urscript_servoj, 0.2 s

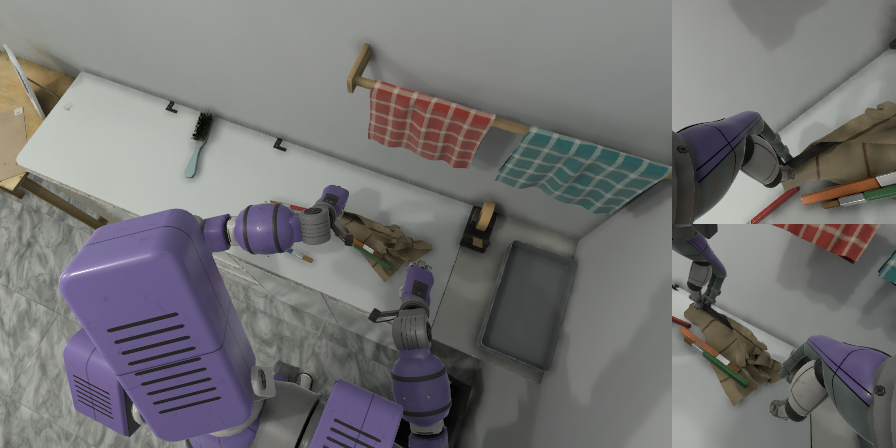R joints 9 32 -13 129 12 -61 36, 417 -175 887, 20 17 -96, 98 -1 21, 35, tips 15 22 124, 21 72 125, 4 72 125, -13 72 122. L joints 69 27 -72 100 14 -83 68, 531 64 892, 8 11 -99, -100 -4 -9, 5, tips 15 -35 125, 21 -54 126, 4 -55 126, -13 -47 122. Torso joints 485. Base. Camera 144 -190 1965, 30 21 -93, 39 -92 -8
servoj([0.1551, 0.5607, -0.2271, 2.2577, 0.2040, -1.0683, 0.6205]) # right
rq_move(162) # right
set_thumb([0.015, 0.022, 0.124]) # right
set_index([0.021, 0.072, 0.125]) # right
set_middle([0.004, 0.072, 0.125]) # right
set_ring([-0.013, 0.072, 0.122]) # right
servoj([1.2092, 0.4702, -1.2603, 1.7498, 0.2512, -1.4517, 1.1923]) # left
rq_move(242) # left
set_thumb([0.015, -0.035, 0.125]) # left
set_index([0.021, -0.054, 0.126]) # left
set_middle([0.004, -0.055, 0.126]) # left
set_ring([-0.013, -0.047, 0.122]) # left
set_torso([0.485])
set_base([0.000, 0.000, 0.0000])

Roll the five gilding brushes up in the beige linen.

servoj([0.1312, 0.5577, -0.2190, 2.2722, 0.1776, -1.0361, 0.6223]) # right
rq_move(161) # right
set_index([0.021, 0.071, 0.125]) # right
set_middle([0.004, 0.071, 0.125]) # right
set_ring([-0.013, 0.073, 0.122]) # right
servoj([1.2120, 0.4755, -1.2575, 1.7625, 0.2307, -1.4431, 1.1983]) # left
rq_move(255) # left
set_thumb([0.017, -0.054, 0.118]) # left
set_index([0.020, -0.042, 0.121]) # left
set_middle([0.004, -0.049, 0.123]) # left
set_base([0.000, 0.000, -0.0002])
